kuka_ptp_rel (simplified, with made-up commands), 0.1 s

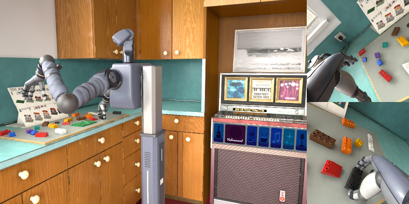R joints 64 48 -88 138 33 -110 117, 395 -192 34, 0 0 -100, 83 -55 0, 62, tips 15 8 124, 24 85 126, 7 85 126, -10 40 66, -21 39 59. L joints -16 71 51 129 79 -94 24, 382 418 238, 0 0 -100, -100 0 0, 96, tips 15 12 123, 21 -106 124, 4 -106 125, -13 -107 122, -28 -104 102. Torso joints 744. Base. Camera -809 1490 413, 42 -90 -13, -91 -42 -1

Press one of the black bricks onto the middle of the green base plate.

R: PTP_REL {A1 -0.01, A2 -0.02, A3 -0.01, A4 0.05, A5 -0.02, A6 -0.06, A7 0.04}
R: GRIP(46.8)
R: SET_thumb({thumb_x 0.0, thumb_y -2.2, thumb_z 0.0})
R: SET_index({index_x 0.0, index_y -1.2, index_z 0.0})
R: SET_middle({middle_x 0.0, middle_y 1.8, middle_z 0.0})
L: PTP_REL {A1 0.00, A2 -0.08, A3 0.08, A4 0.04, A5 0.00, A6 -0.07, A7 -0.04}
